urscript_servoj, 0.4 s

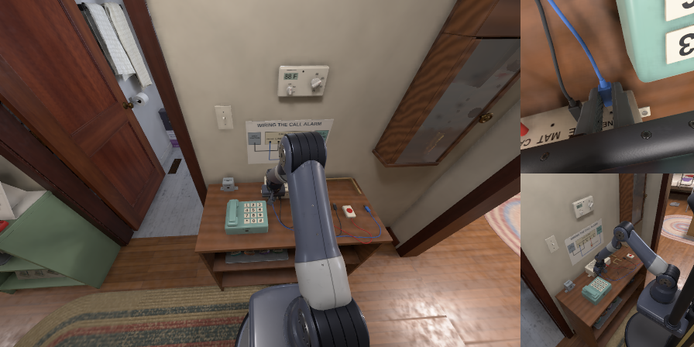R joints -7 57 81 -3 30 9, 592 57 44, 20 0 -98, -1 100 0, 14. Torso joints 534. Base. Head -3 44. Camera 24 150 788, 72 -4 -69, -5 -100 0
servoj([-0.1169, 0.9982, 1.4210, -0.0488, 0.5202, 0.1498])
rq_move(223)
set_torso([0.534])
set_base([0.000, 0.000, 0.0000])
set_head([-0.0510, 0.7663])

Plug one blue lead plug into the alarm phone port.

servoj([-0.1162, 1.0151, 1.3826, -0.0475, 0.5411, 0.1475])
rq_move(255)
set_base([0.000, 0.000, -0.0001])
